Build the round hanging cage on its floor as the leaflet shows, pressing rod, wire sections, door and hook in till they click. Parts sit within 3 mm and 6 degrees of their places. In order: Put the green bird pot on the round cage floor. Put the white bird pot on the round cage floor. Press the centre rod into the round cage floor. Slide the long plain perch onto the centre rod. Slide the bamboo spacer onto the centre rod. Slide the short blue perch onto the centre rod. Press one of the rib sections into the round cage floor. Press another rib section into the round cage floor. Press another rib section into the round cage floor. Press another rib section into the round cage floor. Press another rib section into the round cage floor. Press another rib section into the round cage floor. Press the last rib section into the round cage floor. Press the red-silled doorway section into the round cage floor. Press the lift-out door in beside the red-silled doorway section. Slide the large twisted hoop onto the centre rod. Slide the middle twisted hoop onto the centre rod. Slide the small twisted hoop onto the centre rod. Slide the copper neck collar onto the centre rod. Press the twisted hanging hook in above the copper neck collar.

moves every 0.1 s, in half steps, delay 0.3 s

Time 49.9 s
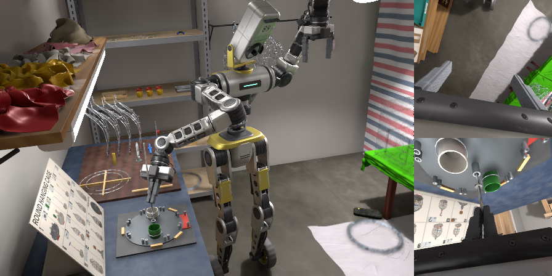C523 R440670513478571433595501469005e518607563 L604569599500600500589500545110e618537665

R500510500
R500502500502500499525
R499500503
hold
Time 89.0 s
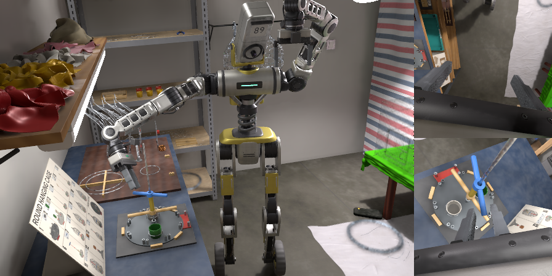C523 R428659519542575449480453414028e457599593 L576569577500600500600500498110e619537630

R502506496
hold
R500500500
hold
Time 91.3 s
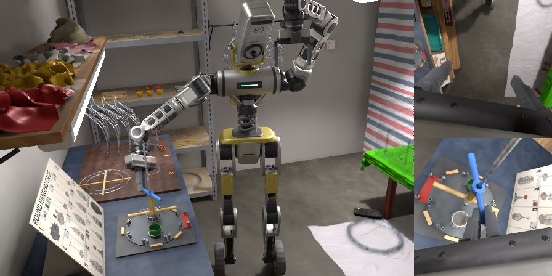C523 R433664522505575434434453442010e487589588 L576569577500600500600500498110e619537630

R513500506500538500500
R512502505500534500500e534484511
R510502506500530500500e521482509
R506500503502518499500e512490505
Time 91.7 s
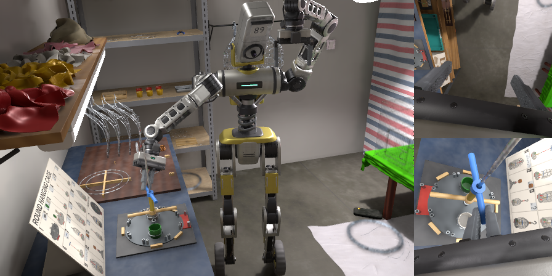C523 R435663524485575435419453464010e498587589 L576569577500600500600500498110e619537630

hold
hold
hold
R500500500500498500516
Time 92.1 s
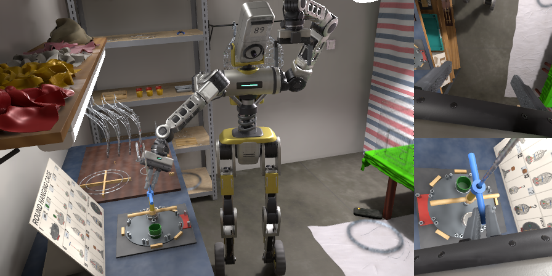C523 R437664525472575440414453482010e504584591 L576569577500600500600500498110e619537630

hold
hold
hold
R502492508
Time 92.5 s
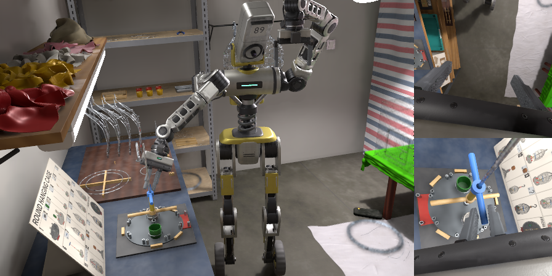C523 R437664525472575440414453481027e504584590 L576569577500600500600500498110e619537630

R507476521
R510462533
R505458545
R492462558
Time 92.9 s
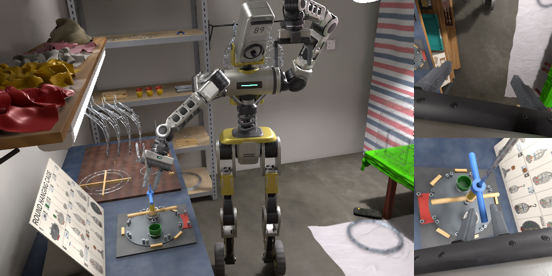C523 R438662526473575440414453481026e505584591 L575569577500600500600500498110e619537630

R475470572502498499500
R456480585503496498500
R441484594503494498500e453474499
R432488599504492500500e438474496
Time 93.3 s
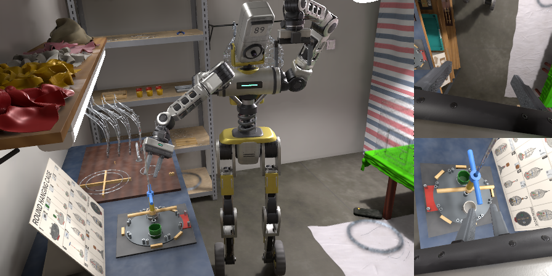C523 R437654537473575440414453481026e510577594 L576569577500600500600500498110e619537630

R431490602506492499500
R431488602505492497500
R433488601505494497500
R434488602506494499500
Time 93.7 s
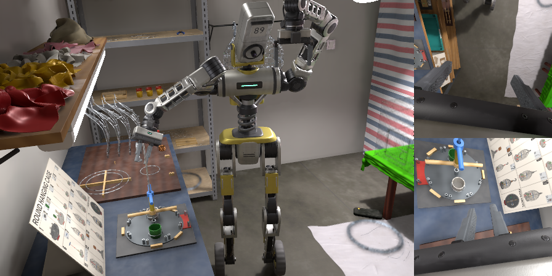C523 R424650558476577441414454475026e501572594 L576569577500600500600500498110e619537630

R436488601506492499500
R442490605506488499500
R454490609508484498500e411490526
R471490614512480497500e423488530
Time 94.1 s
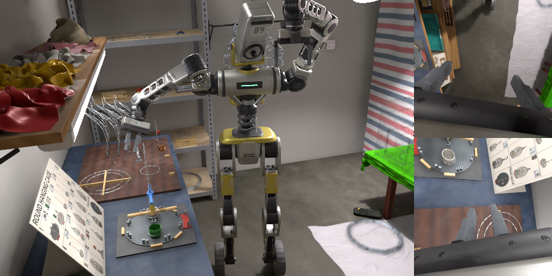C523 R410648580481580443415457469026e483568595 L576569577500600500600500498110e619537630

R487490618517476497500e434494529
R497490624521472500500e440500528
R500490625521470500500
R501490626522468501500
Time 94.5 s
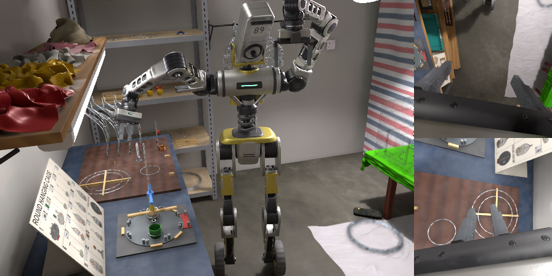C523 R402645605489584447420461455026e464566600 L576569577500600500600500498110e619537630

R501490626520468502500
R500490625519468505500
R499490627520466507500
R499490627520466507500e450506545
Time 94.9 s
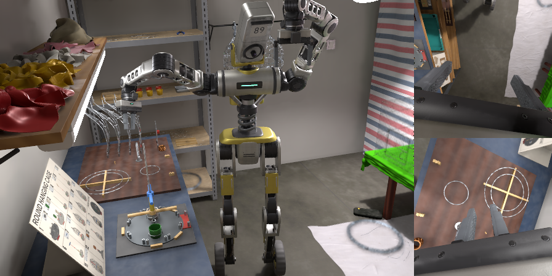C523 R402643632500591459433469432026e451567606 L576569577500600500600500498110e619537630

R496490627521466509500e452504548
R496490627520466511500
R495490625519464512500
R488494624518460515500
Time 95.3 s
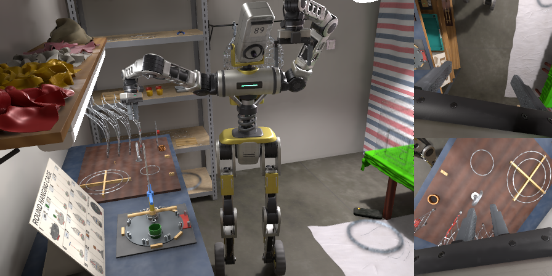C523 R402641660504596473453478414026e439568616 L576569577500600500600500498110e619537630

R478498626520454519500
R471504618519450521500
R468510606518450524500
R473512582515458522500
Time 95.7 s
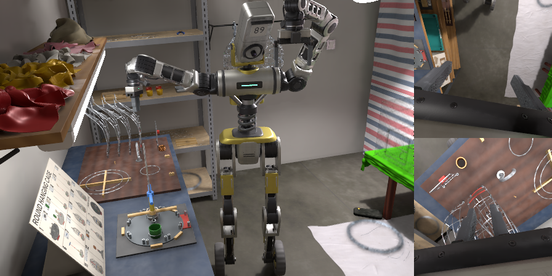C523 R400639687499599487482487403026e429570628 L576569577500600500600500498110e619537630

R481508555509472516500
R488504528503484510500
R494502510
hold
